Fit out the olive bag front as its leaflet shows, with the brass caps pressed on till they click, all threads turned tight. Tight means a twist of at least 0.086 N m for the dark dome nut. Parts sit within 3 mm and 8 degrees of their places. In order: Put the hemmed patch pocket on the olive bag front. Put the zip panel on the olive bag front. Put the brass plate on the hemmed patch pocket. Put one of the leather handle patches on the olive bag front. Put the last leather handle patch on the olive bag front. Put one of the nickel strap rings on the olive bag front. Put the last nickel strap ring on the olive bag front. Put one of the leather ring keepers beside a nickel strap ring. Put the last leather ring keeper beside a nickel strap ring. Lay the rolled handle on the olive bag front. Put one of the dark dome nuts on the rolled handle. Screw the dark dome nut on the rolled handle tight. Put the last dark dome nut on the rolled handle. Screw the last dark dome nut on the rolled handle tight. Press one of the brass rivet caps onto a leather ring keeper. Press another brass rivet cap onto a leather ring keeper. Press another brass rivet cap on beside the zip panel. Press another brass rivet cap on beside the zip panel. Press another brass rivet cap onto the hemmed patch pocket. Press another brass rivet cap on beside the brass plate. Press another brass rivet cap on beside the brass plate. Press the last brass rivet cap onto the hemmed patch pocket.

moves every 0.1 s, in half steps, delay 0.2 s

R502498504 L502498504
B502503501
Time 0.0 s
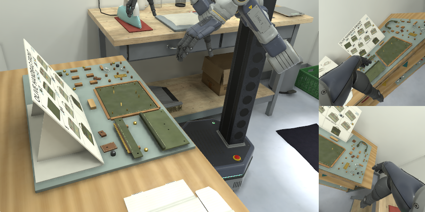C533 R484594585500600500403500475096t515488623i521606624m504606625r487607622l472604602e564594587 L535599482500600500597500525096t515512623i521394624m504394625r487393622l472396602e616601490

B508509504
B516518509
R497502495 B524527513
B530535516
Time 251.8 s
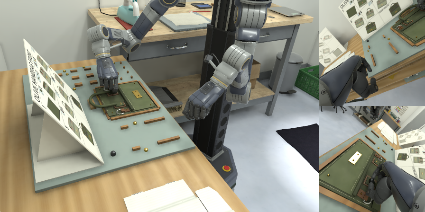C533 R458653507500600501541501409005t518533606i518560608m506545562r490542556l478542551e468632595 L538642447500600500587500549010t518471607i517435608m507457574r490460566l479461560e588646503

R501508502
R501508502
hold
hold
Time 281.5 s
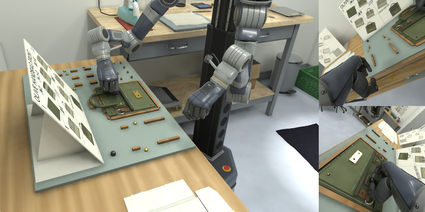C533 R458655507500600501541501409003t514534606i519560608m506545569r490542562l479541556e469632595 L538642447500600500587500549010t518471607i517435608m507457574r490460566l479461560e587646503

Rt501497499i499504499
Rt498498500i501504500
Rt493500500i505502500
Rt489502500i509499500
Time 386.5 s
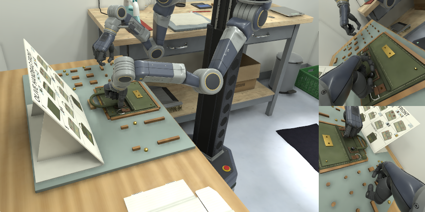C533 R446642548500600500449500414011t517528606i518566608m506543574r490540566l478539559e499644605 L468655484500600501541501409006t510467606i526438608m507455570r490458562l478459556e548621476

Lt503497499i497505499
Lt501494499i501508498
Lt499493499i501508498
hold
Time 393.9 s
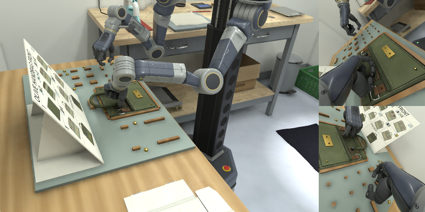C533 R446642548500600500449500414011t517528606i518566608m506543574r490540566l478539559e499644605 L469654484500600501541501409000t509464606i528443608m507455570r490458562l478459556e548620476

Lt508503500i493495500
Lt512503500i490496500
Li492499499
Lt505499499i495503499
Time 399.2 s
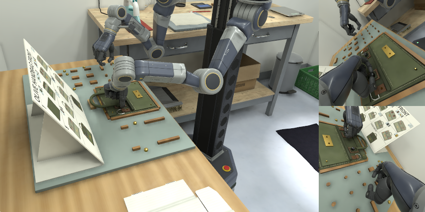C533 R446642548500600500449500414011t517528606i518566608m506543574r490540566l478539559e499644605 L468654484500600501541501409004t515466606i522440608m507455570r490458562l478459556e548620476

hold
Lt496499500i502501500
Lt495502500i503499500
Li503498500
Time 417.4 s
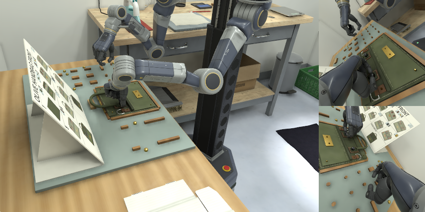C533 R446642548500600500449500414011t517528606i518566608m506543574r490540566l478539559e499644605 L469654485500600501541501409004t517467607i518440608m506456568r490460561l479460555e548620476

hold
Li501508496m500499498r499499499
Lr499499499l500499499
hold
hold
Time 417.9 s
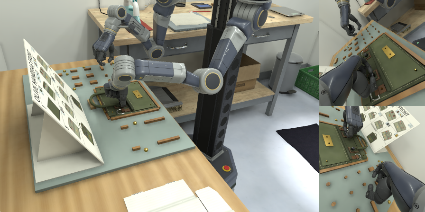C533 R446642548500600500449500414011t517528606i518566608m506543574r490540566l478539559e499644605 L468654485500600501541501409004t518467607i519440608m506456564r490459558l479459552e548620476

Lt501495498i501503498m500500501r500501501l500501501
Lt500502500i500496500m500500502r500501503l500501502
Li500495500m500501503l501501503
Lt501503500m500501503r500500503
Li499498500m500500503r500500502l501500502
Lt502501500r500500502
Lt501500500i499501500m500500502l500500501
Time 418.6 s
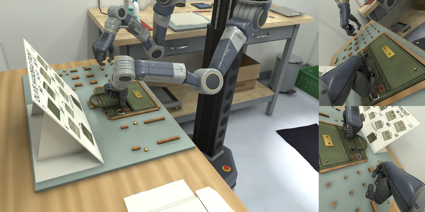C533 R446642548500600500449500414011t517528606i518566608m506543574r490540566l478539559e499644605 L469654484500600501541500409008t518469606i518436608m506456566r490460560l479460554e548620476

Lt500496499i500505499r500500501l500500501
Lt500492498i502510498r500500501
Lt500489496i502512496m500500501
Lt498491497i502510496r500500501
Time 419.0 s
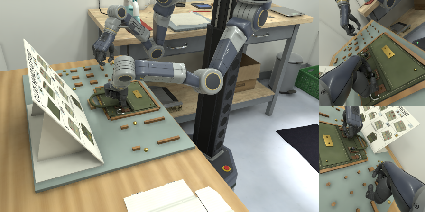C533 R446642548500600500449500414011t517528606i518566608m506543574r490540566l478539559e499644605 L469654485500600501541501409008t519469606i518437608m506456568r490460562l479460555e548620476

Li502510496l501500501
Lt497490496
hold
Lt497489495i502511495m500500501r500500501
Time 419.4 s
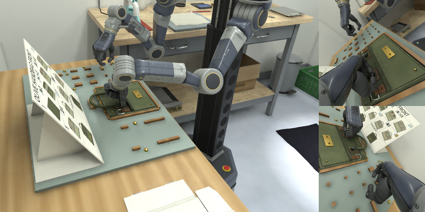C533 R446642548500600500449500414011t517528606i518566608m506543574r490540566l478539559e499644605 L469654485500600501541501409004t518467607i519440608m506456569r490460563l479460556e548620476

Li502511495
Lt497488495i502511495
Li501511495
Lt498488495i500511495
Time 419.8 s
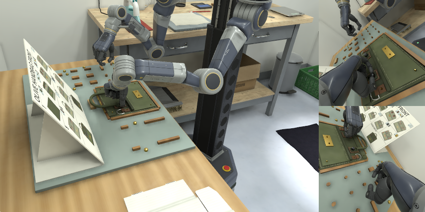C533 R446642548500600500449500414011t517528606i518566608m506543574r490540566l478539559e499644605 L469654485500600501541501409003t515466607i522441609m506456570r490460564l479460557e548620476

Lt500491496i499508496
Lt498496498i501503498
Lt494502499i503498499
Li503497499
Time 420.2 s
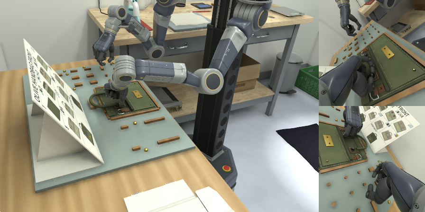C533 R446642548500600500449500414011t517528606i518566608m506543574r490540566l478539559e499644605 L469654485500600501541501409000t512465607i526443609m506456570r490460564l479460557e548621476

Lt499503500i500495500
Lt506504500i495494500
Lt510503500i491495500
Lt501500500i499500500
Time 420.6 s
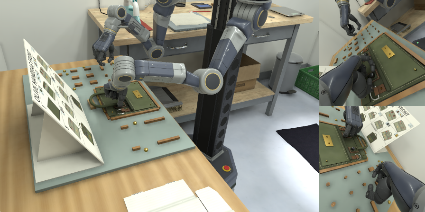C533 R445642548500600500449500414011t517528606i518566608m506543574r490540566l478539559e499644605 L468654485500600501541501409004t508467606i528440608m506456570r490460564l479460557e548620476

Lt499500500i500500501m500500501
Lt503503500i496499500m500500504r500500502l500501501
Li494497500l500501503
L502500499498494501500
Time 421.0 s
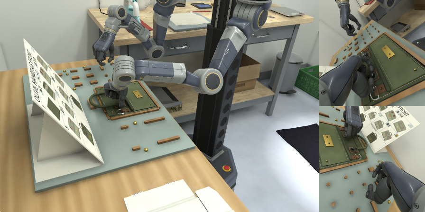C533 R446642548500600500449500414011t517528606i518566608m506543574r490540566l478539559e499644605 L469654485500600501541501409006t512468606i524437608m506456571r490460564l479460557e548620476

L502500499498476501500i498499499
L502500499498460501500
L503500497498452501500i499500500
L504500498501456502500
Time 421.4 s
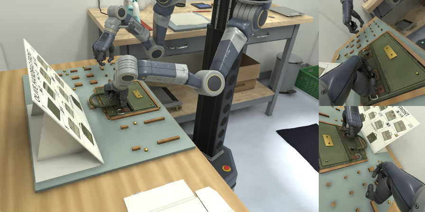C533 R446642548500600500449500414011t517528606i518566608m506543574r490540566l478539559e499644605 L468654484500600500552500415011t517471606i518435608m506456574r490460566l479461560e550622476

L503498501501474502500
hold
hold
Lt500499500i500501500
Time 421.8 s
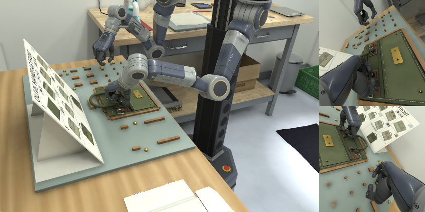C533 R446642548500600500449500414011t517528606i518566608m506543574r490540566l478539559e499644605 L469654484499600500572500431011t517471606i518434608m506456574r490460566l479461560e556628479

L503500501500500500500t500495500i500505500
hold
Li500505500
Li500503500
L502498499t500502500i500501499
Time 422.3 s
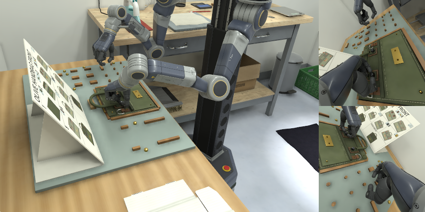C533 R446642548500600500449500414011t517528606i518566608m506543574r490540566l478539559e499644605 L469654484499600500572500431005t517467606i518438608m506456574r490460566l479461560e556629479

Lt501496497i502507496m500500499r500500499l500500499
Lt502489494i503513492m500500497r500500497l500500497
Lt502485492i503517490
L503500501500510500500m500500497r500500497l501500497
L503500501500522500500t501484492i502518490m500500497r500500497l501499498
L503500503500530500500m500500497l501499498
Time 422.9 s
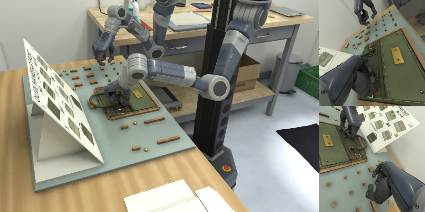C533 R446642548500600500449500414011t517528606i518566608m506543574r490540566l478539559e499644605 L468654484499600500572500431003t518466605i520440608m506456571r490460564l479461557e556628479

L503500503500534500500m500500497r500500497l500500498
L503502501500534500500t501484491m500500497l500500498
L503502501500534500500m500500497r500499497l500500498
L503502501500534500500
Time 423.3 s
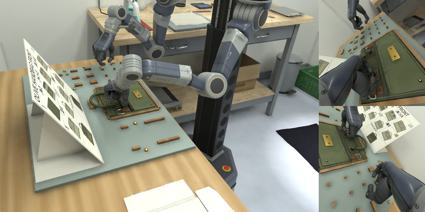C533 R446642548500600500449500414011t517528606i518566608m506543574r490540566l478539559e499644605 L468654484499600500557500418003t519466606i519440608m506456568r490460561l479460555e552624477

L503502501500534500500m500500497r500499498l500499498
L503502501499534498500
L504502500499534498500m500499498r500499498
L504502500500534500500
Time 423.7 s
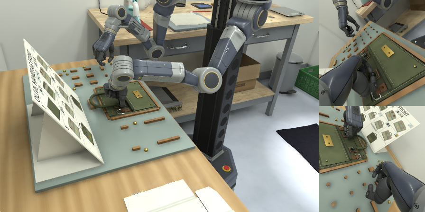C533 R446642548500600500449500414011t517528606i518566608m506543574r490540566l478539559e499644605 L468654484499600500534500406003t520466606i519440609m506456565r490459558l479460553e546619476

L504502500500534500500
L504502500500524500500t499484490r499499499l500499499
L506502499500510500500
hold
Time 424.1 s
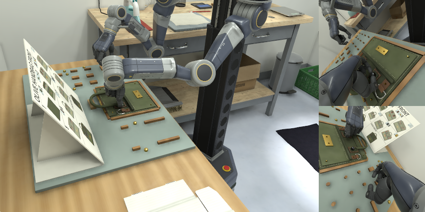C533 R445642548500600500449500414011t517528606i518566608m506543574r490540566l478539559e499644605 L468654485500600500509500400004t520466606i518440608m506455563r490458556l478459552e539612476

hold
L503498501
hold
hold
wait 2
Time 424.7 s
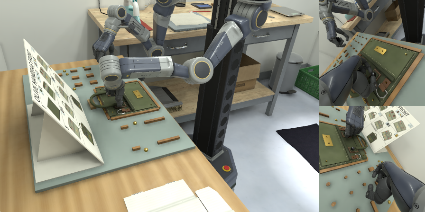C533 R446642548500600500449500414011t517528606i518566608m506543574r490540566l478539559e499644605 L468654485500600500505500400004t520466606i519440609m506455563r490457556l478458551e538611476

Lt499491495i502510494
Lt500499500i500501500
Lt500501500i500499500
Lt500503500i499497500
Lt500505502i499496500
Lt500505500i500496500
Lt500502500i500497500m500501503r500501502l500501502
Lt499500499i500498499m500501506r500501503l500501503
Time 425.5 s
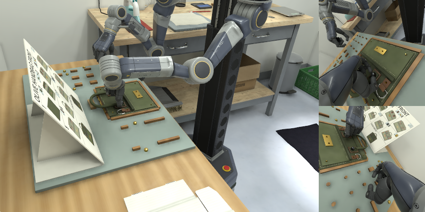C533 R446642548500600500449500414011t517528606i518566608m506543574r490540566l478539559e499644605 L468654485500600500504500400007t520469607i518438609m506455563r490457556l478458551e538611476

L504500500500488500500t498500499m500500507r500502507l501502506
L507502497498462501500m500500506l501501503
L507502497498442501500t499500500m500500506
L505500497501434502500r500500502l500500502
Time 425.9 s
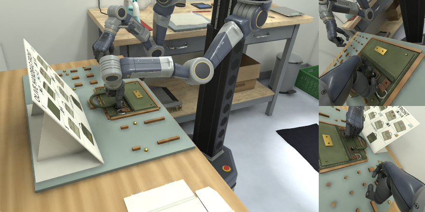C533 R446642548500600500449500414011t517528606i518566608m506543574r490540566l478539559e499644605 L468654485500600500506500400010t519471607i518435608m506456567r490459558l478459553e539612476

L504498498501432502500i500501500r500500502
L504498500500434500500
L503498501500448500500r500500502l500500502
L502498499501474502500t499500500r500500502
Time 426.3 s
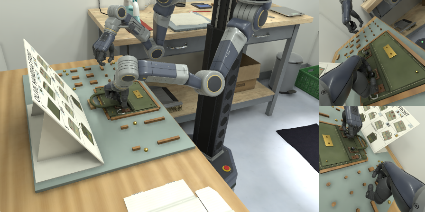C533 R446642548500600500449500414011t517528606i518566608m506543574r490540566l478539559e499644605 L469654484500600499554500416011t518471606i518434608m506456574r490460564l478460557e551624477

hold
L502500499500500500500l501501501
L503500501
Lt500495500i500505500
